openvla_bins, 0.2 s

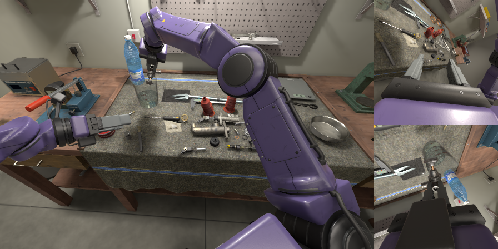R -146 -243 674, -25 25 93, -96 -14 -22, 14. L -191 -7 471, 74 -17 65, 62 -19 -76, 59. Camera 1458, 0 -70 -72

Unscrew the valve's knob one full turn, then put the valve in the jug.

109 116 141 162 111 103 0 128 128 128 128 128 128 161
